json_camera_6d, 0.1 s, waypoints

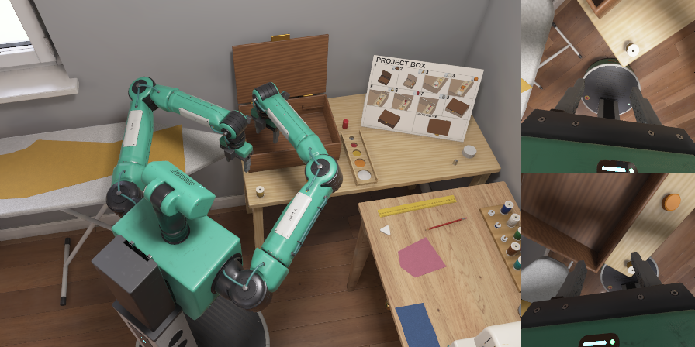R 25 -143 1854, 3 58 81, 79 49 -38, 69. L -80 -36 1777, 3 57 82, 80 48 -37, 70. Base. Camera 2430, -3 -58 -82
{"right": {"position": [0.025, -0.143, 1.854], "rotation": [0.614, -0.655, 0.441, 0.789, 0.486, -0.376], "gripper": 0.069}, "left": {"position": [-0.080, -0.036, 1.777], "rotation": [0.604, -0.663, 0.442, 0.796, 0.480, -0.369], "gripper": 0.070}, "base": [0.000, 0.000, 0.000]}

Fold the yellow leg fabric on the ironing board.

{"right": {"position": [0.025, -0.143, 1.854], "rotation": [0.611, -0.654, 0.446, 0.791, 0.488, -0.370], "gripper": 0.069}, "left": {"position": [-0.080, -0.037, 1.778], "rotation": [0.611, -0.654, 0.446, 0.791, 0.488, -0.369], "gripper": 0.070}, "base": [0.000, 0.000, 0.002]}
